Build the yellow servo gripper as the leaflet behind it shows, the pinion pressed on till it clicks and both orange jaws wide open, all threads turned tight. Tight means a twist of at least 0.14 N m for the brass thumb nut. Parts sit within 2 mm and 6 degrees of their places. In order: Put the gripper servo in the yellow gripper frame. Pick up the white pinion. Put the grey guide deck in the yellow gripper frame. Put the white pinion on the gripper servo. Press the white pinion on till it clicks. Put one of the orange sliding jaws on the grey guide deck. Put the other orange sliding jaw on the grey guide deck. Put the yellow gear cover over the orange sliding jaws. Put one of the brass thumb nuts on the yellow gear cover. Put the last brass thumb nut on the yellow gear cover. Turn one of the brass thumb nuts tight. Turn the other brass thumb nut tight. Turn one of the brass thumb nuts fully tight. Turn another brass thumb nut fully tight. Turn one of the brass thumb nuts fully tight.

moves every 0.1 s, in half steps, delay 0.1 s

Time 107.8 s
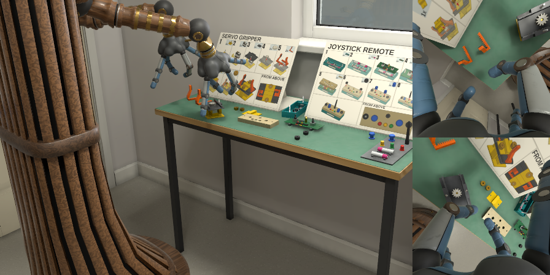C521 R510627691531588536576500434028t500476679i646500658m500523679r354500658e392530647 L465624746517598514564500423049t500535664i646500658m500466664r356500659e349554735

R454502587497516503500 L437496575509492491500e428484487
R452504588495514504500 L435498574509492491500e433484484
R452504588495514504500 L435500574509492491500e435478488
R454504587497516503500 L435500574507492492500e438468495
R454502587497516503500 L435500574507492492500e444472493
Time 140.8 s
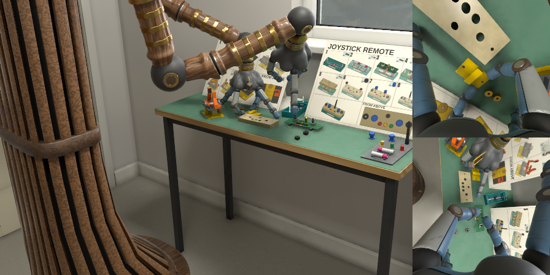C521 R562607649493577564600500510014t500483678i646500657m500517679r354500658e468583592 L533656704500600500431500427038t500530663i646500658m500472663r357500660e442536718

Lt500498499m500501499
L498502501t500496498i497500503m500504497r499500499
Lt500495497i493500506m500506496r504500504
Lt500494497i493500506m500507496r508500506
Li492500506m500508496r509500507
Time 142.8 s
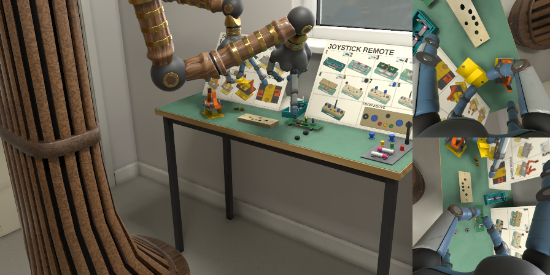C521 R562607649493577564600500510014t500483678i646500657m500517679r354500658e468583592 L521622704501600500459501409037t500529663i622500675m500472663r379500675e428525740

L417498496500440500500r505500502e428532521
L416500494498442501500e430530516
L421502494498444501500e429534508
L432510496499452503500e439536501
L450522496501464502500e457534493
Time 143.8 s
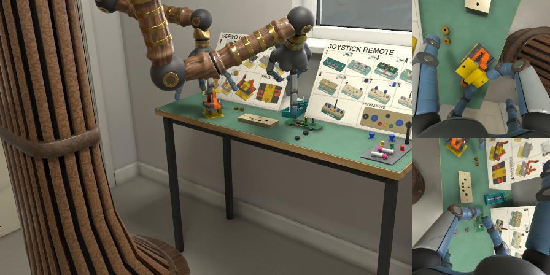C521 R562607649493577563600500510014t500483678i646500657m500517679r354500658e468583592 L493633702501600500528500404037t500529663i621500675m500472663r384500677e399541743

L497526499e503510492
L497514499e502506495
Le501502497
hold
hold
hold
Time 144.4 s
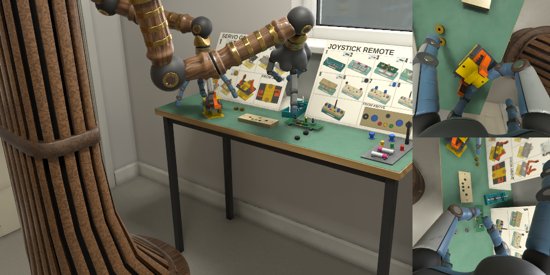C521 R562607649493577564600500510014t500483678i646500657m500517679r354500658e468583592 L493639703501600500528500404037t500529663i621500675m500472663r384500677e399544741

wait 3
L499500498
hold
hold
L499498498
hold
hold
L497500499
L498502501
L498506501
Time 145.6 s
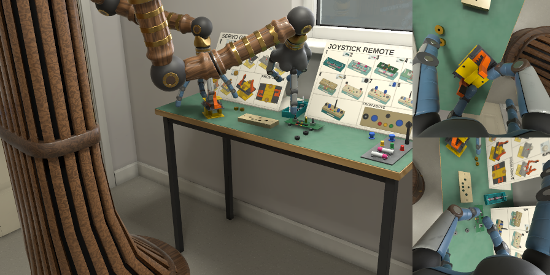C521 R562607649493577564600500510014t500483678i646500657m500517679r354500658e468583592 L493639702501600500528500404037t500529663i621500675m500472663r384500677e399544741

L498508501
L499508498
L499508498
L497510499
L497510499
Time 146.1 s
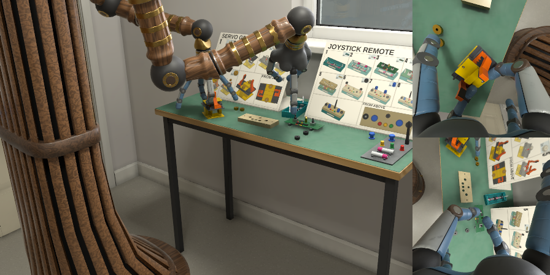C521 R562607649493577564600500510014t500483678i646500657m500517679r354500658e468583592 L493642703501600500528500404037t500528663i621500675m500472663r384500677e399545740

L499506498
L499504498m499507496
hold
hold
hold
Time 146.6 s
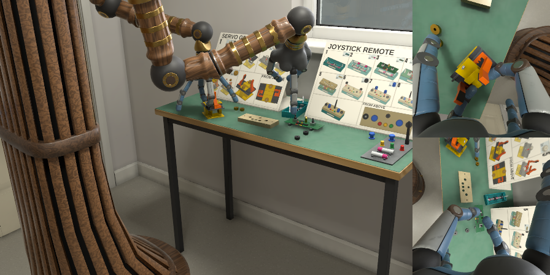C521 R562607649493577564600500510014t500483678i646500657m500517679r354500658e468583592 L493643703501600500528500404037t500528663i621500675m500472663r384500677e399546739

Lt500498499m500504498
Lt500499500m500501500
Lt500501500m500499500
Lt500502500m500498500
Lt500503500m500497500
Lt500504500m500496500
Lt500502500i511500493r486500493
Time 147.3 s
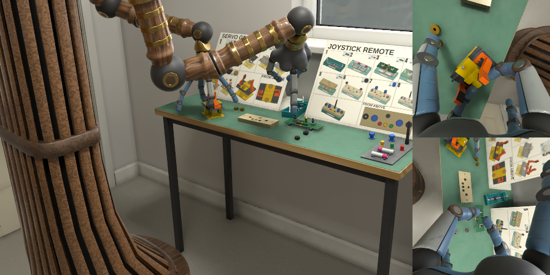C521 R562607649493577564600500510014t500483678i646500657m500517679r354500658e468583592 L493644703501600500528500404040t500530663i621500675m500470663r384500677e399546739

Li512500492
Li514500491r481500489
Li514500490r484500489
Li512500491r487500490
Li508500493r491500493
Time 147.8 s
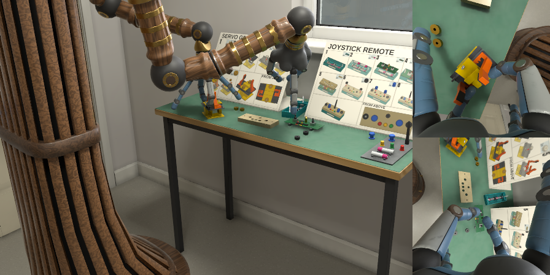C521 R562607649493577564600500510014t500483678i646500657m500517679r354500658e468583592 L493644703501600500528500404045t500532663i637500665m500467663r364500666e399546739

Li504500496
L498494501t500497500i502500498m500506500r497500497
L498486501
L497474499m500506500e502488510
L499462498t500494500m500505500e502482514
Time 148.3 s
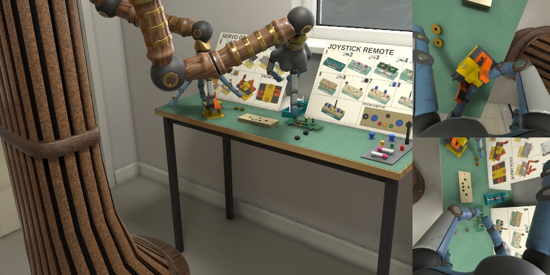C521 R562607649493577564600500510014t500483678i646500657m500517679r354500658e468583592 L493642703501600500528500404039t500530663i642500661m500471663r355500658e399545740

L500454500t500495498i502500498m500506497r501500501e502482514
L500452500t500498500i503500497m500502500r499500500e501482513
L505452502498504501500t500499500i505500496e510478513
L519450509498514501500i505500496m500499501
L539456518500528500500
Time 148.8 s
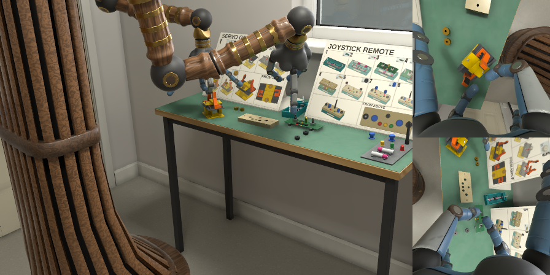C521 R562607649493577564600500510014t500483678i646500657m500517679r354500658e468583592 L494630703501600500527500404029t500525663i643500661m500476663r354500657e399540744

L560470526500542500500
L574484532500550500500e572454500
L577494535501554502500e578456493
L571510531500550500500e571472483
L557534525499540498500e556492474
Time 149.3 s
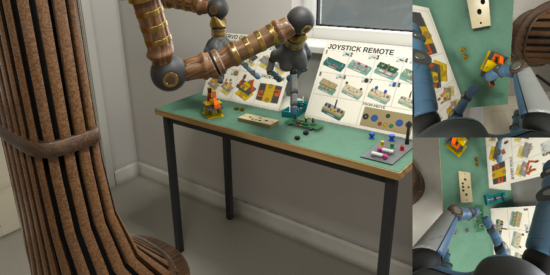C521 R562607649494577563600500510014t500483678i646500657m500517679r354500658e468584592 L511624711500600500486500401029t500525663i645500659m500476663r354500657e415529745

L539554518501528497500e542510468
L523572512501518497500e534524463
L512576508501512497500e525530462
L506570504501506497500e519530465
L500554500501502497500e514524474
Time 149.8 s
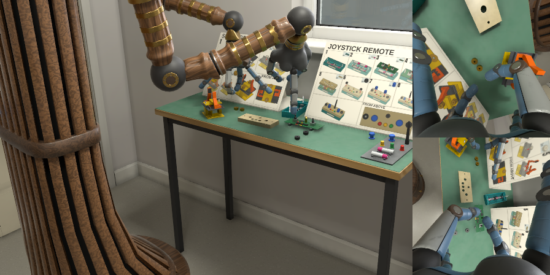C521 R562607649494577564600500510014t500483678i646500657m500517679r354500658e468583592 L522639715499600499460499408029t500525663i645500659m500476663r354500657e427531736

L497534499
L496518500
hold
hold
hold
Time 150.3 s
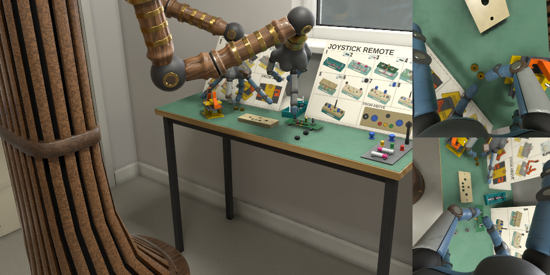C521 R562607649493577564600500510014t500483678i646500657m500517679r354500658e468583592 L523648715500600499460499409029t500525663i645500659m500476663r354500657e429535732

hold
hold
L498504501
L498512501
L498520501500502500500
L498526501
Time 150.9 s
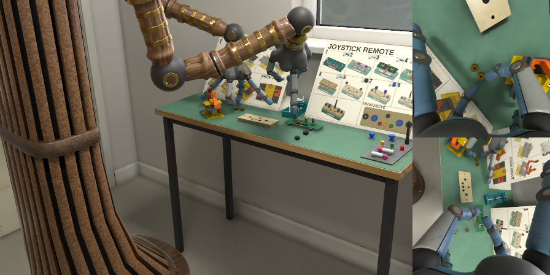C521 R562607649493577564600500510014t500483678i646500657m500517679r354500658e468583592 L523650716500600499460500408029t500525663i645500659m500476663r354500657e429535731

L497526499
L497520499
L496510502
L496504500
L497502499
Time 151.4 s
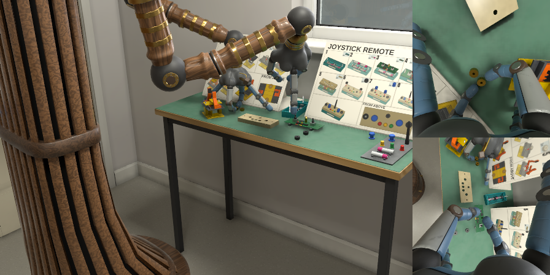C521 R562607649493577564600500510014t500483678i646500657m500517679r354500658e468583592 L523656716500600499459499409029t500525663i645500659m500476663r354500657e430538728

hold
hold
hold
Lt500495500i501500499m500505500
Lt500490500
Lt500495500m500505500
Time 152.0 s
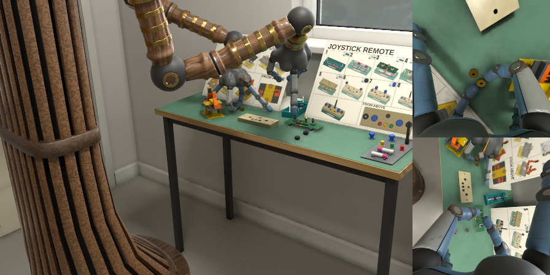C521 R562607649493577564600500510014t500483678i646500657m500517679r354500658e468583592 L523656716500600500459500409024t500522663i644500659m500478663r354500657e430538728

Lt500495500m500505500
Lt500499499m500501499
Lt500497498i501500499m500504497r503500502
L497500499t500496497i497500503m500506495r506500505
L497500499t500495496i493500506m500508494r508500506
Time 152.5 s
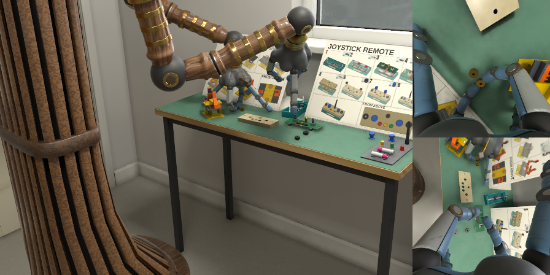C521 R562607649493577564600500510014t500483678i646500657m500517679r354500658e468583592 L523656716500600500459500409016t500517663i643500660m500481663r356500659e430538728

L497500499i491500507m500507495r508500506
L497500499t500495497i491500507m500507496r508500506
L497502499i491500506r508500506
L497504499i492500506
hold
hold
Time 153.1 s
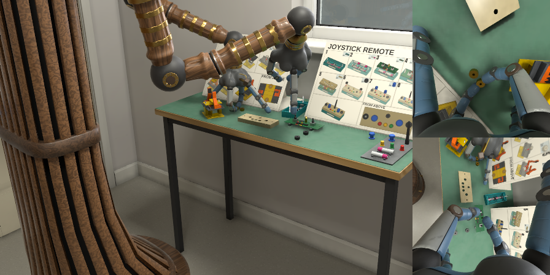C521 R562607649493577564600500510014t500483678i646500657m500517679r354500658e468583592 L523656716500600500459500409014t500516662i638500665m500482662r362500664e430539728

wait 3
Li492500506r508500506
hold
hold
L497492499
L496484500
L496470500501502502500r508500505
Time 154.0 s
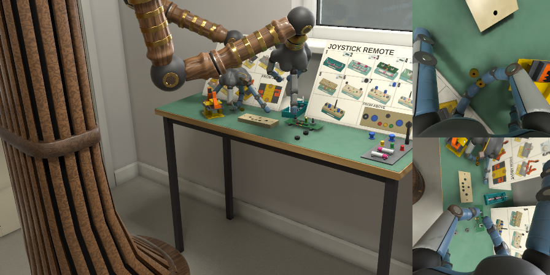C521 R562607649493577564600500510014t500483678i646500657m500517679r354500658e468583592 L523655716500600499459500409014t500516662i632500669m500482662r366500667e430538728

L496448500501504502500r508500505
L497426499500508500500r508500505e493468532
L494416496500514500500r508500505e492460536
L492410497500520500500e492456536
L494412496498524501500e494458531
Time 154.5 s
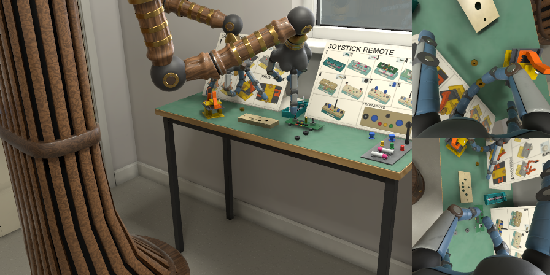C521 R562607649493577564600500510014t500483678i646500657m500517679r354500658e468584592 L522638715500600500451501413014t500516662i629500671m500482662r378500675e427532736

L491430495498532501500e498464525
L488452492498542501500r500500499e499470518
L485472491498554501500e501476513
L482488490499560503500r501500500e500482509
L481494491498562501500r504500501e500486509
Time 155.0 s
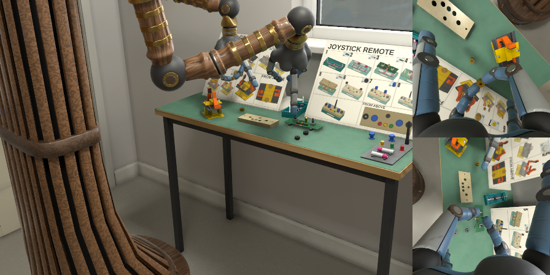C521 R562607649493577564600500510014t500483678i646500657m500517679r354500658e468583592 L519624714500600500420500440014t500516662i629500671m500482662r380500675e424522744

L481494491498562501500e500484509
L480494489500562500500e501484508
L482494489500562500500e501484506
L482496489498562501500e502486505
L482496490498562501500e502486505
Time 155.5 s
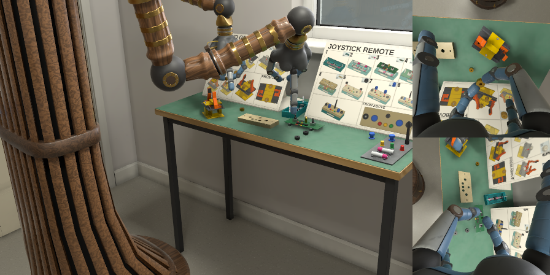C521 R562607649493577564600500510014t500483678i646500657m500517679r354500658e468583592 L514623711500600499400500497014t500516662i629500671m500482662r385500677e423517747

L481498491498560501500e502486505
L481500491498560501500e500488504
L481500491498562501500e502488504
L482500490498560501500e505486502
L482500490498560501500e507486501
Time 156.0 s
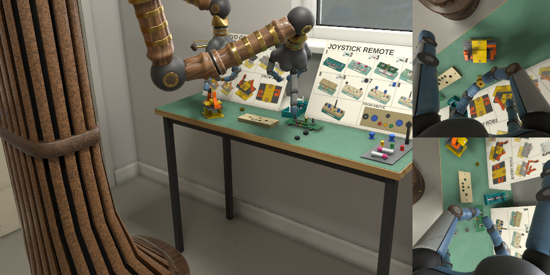C521 R562607649493577564600500510014t500483678i646500657m500517679r354500658e468583592 L509623709499600498416500554014t500516662i629500671m500482662r384500677e422513749

L480502489500560500500e505488502
L482506490500556500500e504494500
L485516491499548503500e509500496
L489532494498532501500e509510491
L492544497500518500500
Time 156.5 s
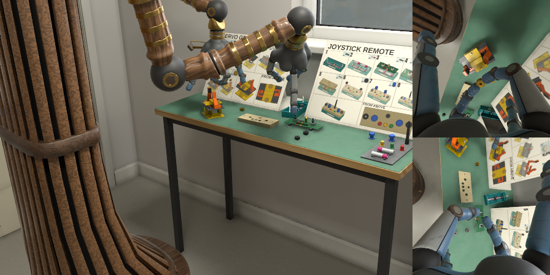C521 R562607649493577564600500510014t500483678i646500657m500517679r354500658e468583592 L505626706497600498454500589014t500515662i629500671m500482662r384500677e423510750

L497548497
L497546499
L497534499
L497522499
L497510499
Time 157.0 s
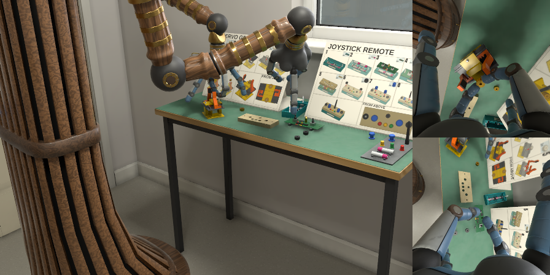C521 R562607649493577564600500510014t500483678i646500657m500517679r354500658e468583592 L505638706497600499459500591014t500516662i629500671m500482662r384500677e425516746

hold
hold
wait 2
L498500501501502497500
L501500502503502497500
L501502502503502497500
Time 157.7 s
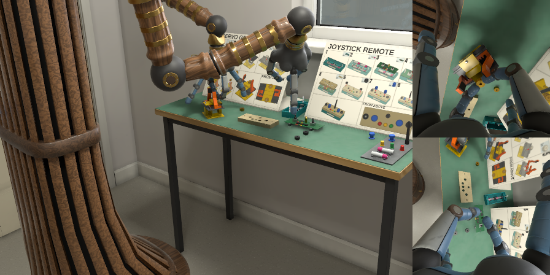C521 R562607649493577564600500510014t500483678i646500657m500517679r354500658e468583592 L505639706498600499460500591014t500516662i629500671m500482662r384500677e424517746

L500504500505502496500
L500508500
L500508500501500497500
L498508501
L498506501
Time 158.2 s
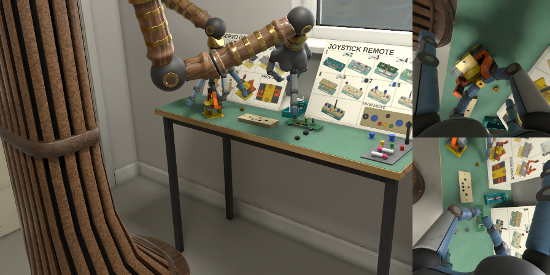C521 R562607649493577564600500510014t500483678i646500657m500517679r354500658e468583592 L505641707500600502460499592014t500516662i629500671m500482662r384500677e424518746

hold
L497500499
hold
hold
L497498499500510500500
L497498499500520500500e511488500
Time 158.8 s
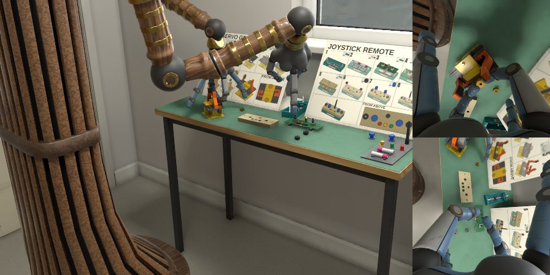C521 R562607649493577564600500510014t500483678i646500657m500517679r354500658e468583592 L505642707501600502461499592014t500516662i629500671m500482662r384500677e424519745

L500500500500524500500
L500500500500526500500
L497498499500526500500
L497498499500522500500
L499500498500514500500
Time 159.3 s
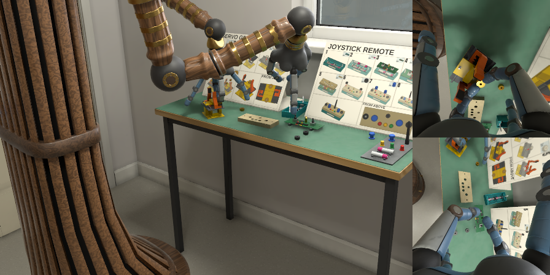C521 R562607649493577564600500510014t500483678i646500657m500517679r354500658e468583592 L505642707501600502484499599014t500515662i629500671m499482662r384500677e426516745

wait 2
Lt500497498m499505497
Lt500499499m500502499
Lt500501500m500499500
Lt500501500
Lt500502500m500498500
Lt500502500m500497500
Lt500504500i501500499m500496500r498500499
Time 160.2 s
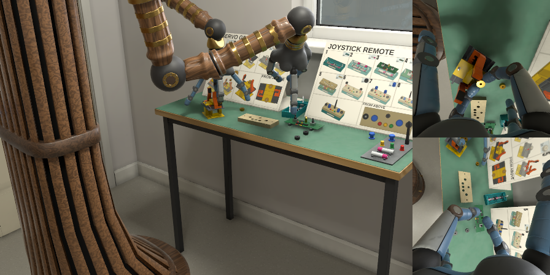C521 R562607649493577564600500510014t500483678i646500657m500517679r354500658e468583592 L506642707501600501488499599018t500518663i629500671m499480662r384500677e426516745

L498498501t500504500i502500499m500498500r496500498
Li509500493r484500492
Li511500492r480500489
Li510500492r484500490
Li509500493m501500500r486500490
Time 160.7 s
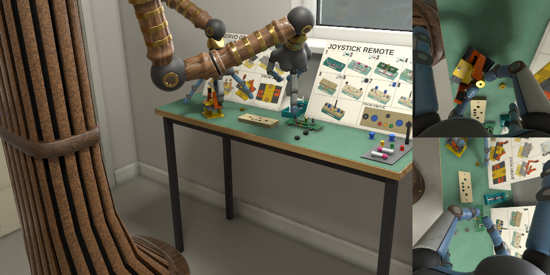C521 R562607649493577564600500510014t500483678i646500657m500517679r354500658e468583592 L506642707501600502488499599025t500522663i638500664m499477662r367500668e426516745

Lr490500492
Lr493500494
Li505500496r496500497
Ri499500501m500501500r500500501
Rt500506500i486501512m499502502r514500511
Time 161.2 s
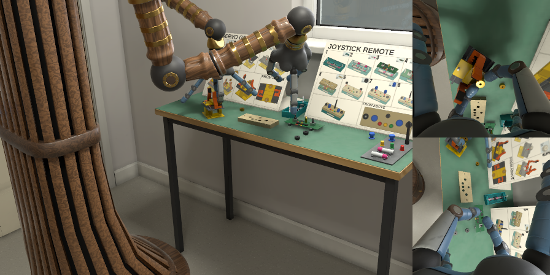C521 R562607649493577564600500510014t500483678i646500657m500517679r354500657e468583592 L506642707501600502488499599025t500522663i644500659m500477662r354500658e426516745

Rt500521495i450502529m499507506r550502529
Rt500535488i415504532m499507507r581503533
Rt500536483i408504520m499507506r585503519
Rt500523487i437503506r557502505
Rm500502502r533501498
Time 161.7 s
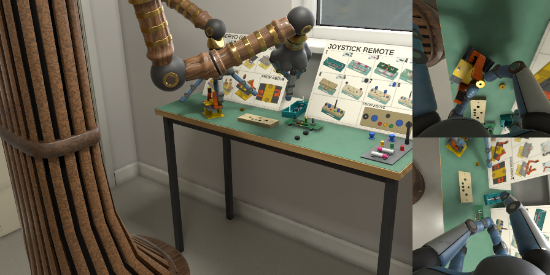C521 R562607649493577564600500510000t500520666i557504692m499528687r442503693e468583592 L506642707501600502488499599025t500522663i646500657m500477662r354500658e426516745

Rt500504497i487501498r512500499
Rt500501499i488499495m500498497r512499495
Rt500498502i487497482m501495483r505498485
Rt500484511i492496460m501497461r502497460
Rt500476515i506496451m501505450r491498448
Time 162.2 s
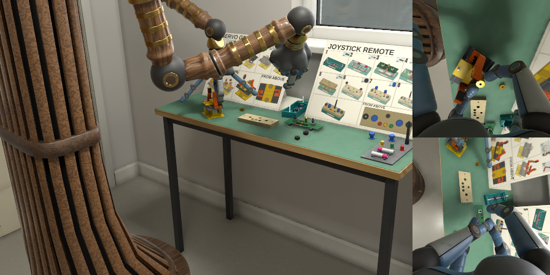C521 R562607649493577564600500510000t500525663i524503678m499529681r477502680e468583592 L506642707501600502488499599025t500522663i646500657m500477662r354500658e426516745

Ri512498463m501498459
Rm500499476r490499482
Ri505500494m500505496r495499495
Rm500503496
Ri494500502m500494502r506500502
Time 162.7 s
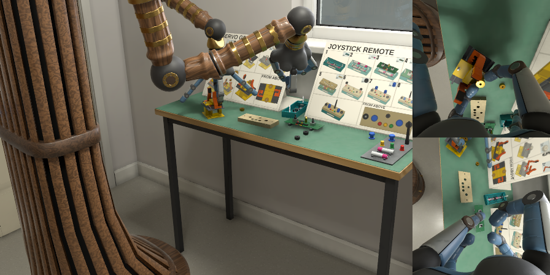C521 R562607649493577564600500510014t500500679i534500633m500534636r466500633e468583592 L506642707501600502488499599025t500522663i646500657m500477662r354500658e426516745

Ri494500502m500494502
Ri501500505m500503505r499500505
Ri509500507m500509507r491500507
Ri509500507m500509507r491500507
Ri509500507m500510506r491500507
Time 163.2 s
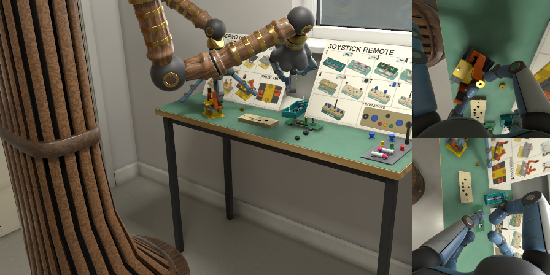C521 R562607649493577564600500510016t500500679i535500639m500536642r465500640e468583592 L506642707501600502488499599025t500522663i646500657m500477662r354500658e426516745

Ri507500506m500508506r493500506
Ri506500505m500506505r494500505
Ri504500505m500504505r496500505
Ri503500504m500503504r497500504
Ri503500504m500503504r497500504
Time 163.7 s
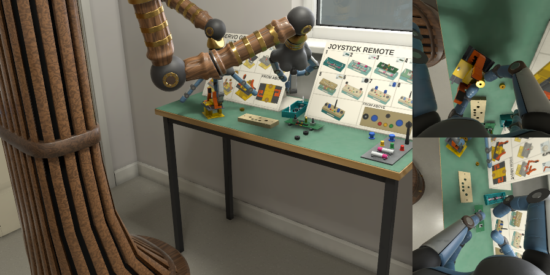C521 R562607649493577564600500510026t500500679i544500648m500546650r456500649e468583592 L506642707501600502488499599025t500522663i646500657m500477662r354500658e426516745

Ri503500504m500503504r497500504
Ri503500504m500503504r497500504
Ri503500504m500503504r497500504 L497496499
Ri503500504m500503504r497500504 L497490499
Ri503500504m500504504r497500504 L497478499
Ri503500504m500504504r497500504 L497462499
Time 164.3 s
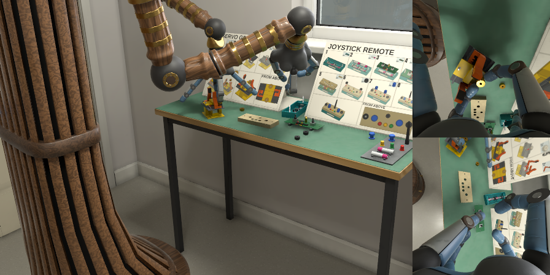C521 R562607649493577564600500510031t500500679i549500655m500551658r451500656e468583592 L506641707501600502488499599025t500522663i646500657m500477662r354500658e426516746

Ri503500504m500504504r496500504 L499450498e501468513
Ri503500504m500504504r496500504 L504446500500504500500
Ri504500504m500504503r496500504 L512448503500510500500
Ri504500504m500504503r496500503 L528462505498524501500
Ri504500503m500504503r496500503 L548478509499538503500
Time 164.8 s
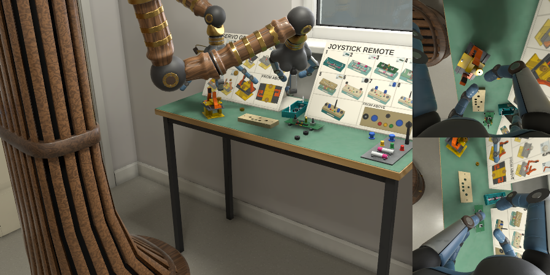C521 R562607649493577564600500510037t500500679i555500662m500557664r445500662e468583592 L507629707501600502492498600025t500522663i646500657m500477662r354500658e426507749

Ri504500503m500504503r496500503 L563492513499550503500
Ri504500503m500504503r496500503 L568506515498554501500e553504461
Ri504500503m500504503r496500503 L560526512500548500500e548516456
Ri504500503m500504503r496500503 L548542509501538497500e541532455
Ri504500503m500504503r496500503 L528556505501524497500e529544458
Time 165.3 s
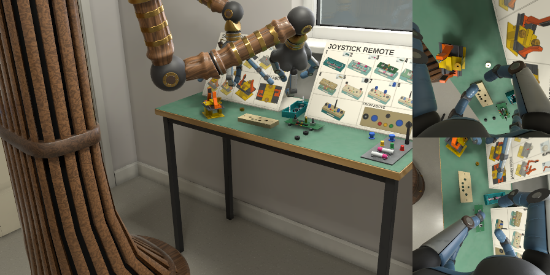C521 R562607649494577564600500510044t500500679i561500667m500563669r439500667e468583592 L524629711499600500536500593025t500522663i646500657m500477662r354500658e438507741

Ri505500503m500505503r496500503 L515560504501514497500e520546462
Ri505500503m500505502r496500503 L503560501e514544467
Ri505500503m500505502r495500503 L498550501
Ri505500502m500505502r495500502 L496536502
Ri505500502m500505502r495500502 L497524499
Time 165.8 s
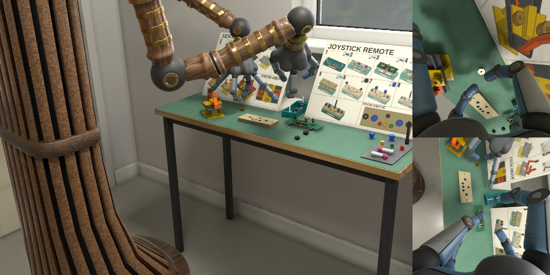C521 R562607649493577564600500510051t500500679i569500672m500571673r431500672e468583592 L529645711500600500548500588025t500522663i646500657m500477662r354500658e443518731

Ri505500502m500505502r495500502
Ri505500502m500505502r495500502 L497502499500500500500
Ri505500502m500505502r495500502
Ri505500502m500505502r495500502
Ri505500502m500505501r495500502
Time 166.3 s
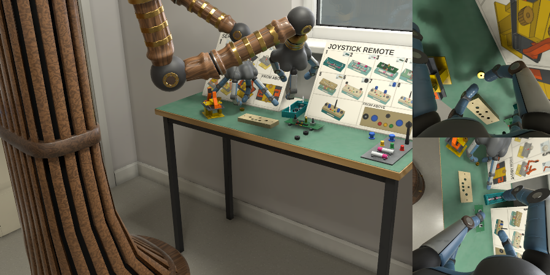C521 R562607649493577564600500510060t500500679i577500676m500580676r423500676e468583592 L529648711500600500548500588025t500522663i646500657m500477662r354500658e443520730

Ri505500501m500505501r495500501
Ri505500501m500505501r495500501
Ri505500501m500505501r495500501
Ri505500501m500505501r495500501
Ri505500501m500505501r495500501 L497504499
Ri505500501m500505501r495500501 L497510499
Ri505500501m500504500r495500501 L497518499
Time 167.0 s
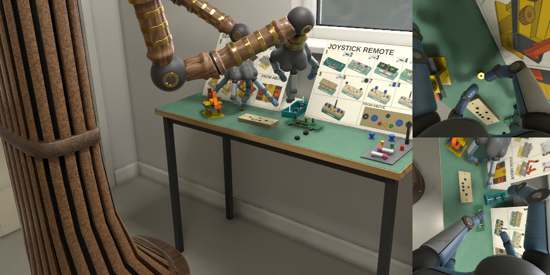C521 R562607649493577564600500510072t500500679i589500678m500592679r411500678e468583592 L529649711500600500548500588025t500522663i646500657m500477662r354500658e443521729

Ri505500501r495500500 L498524501
L498524501
L497520499
L497512499
L498504501
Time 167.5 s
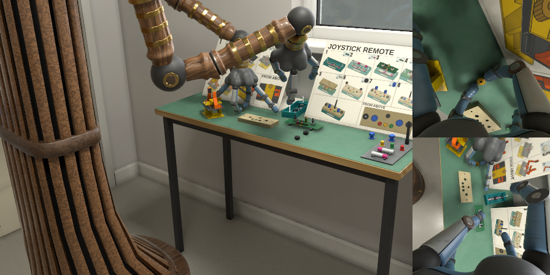C521 R562607649493577564600500510075t500500679i595501679m500594679r406500679e468583592 L529655711500600500548500588025t500522663i646500657m500477662r354500658e444525725

L497500499
hold
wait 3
Lt500498500m500502500
Lt500495500m500504500
Lm500504500
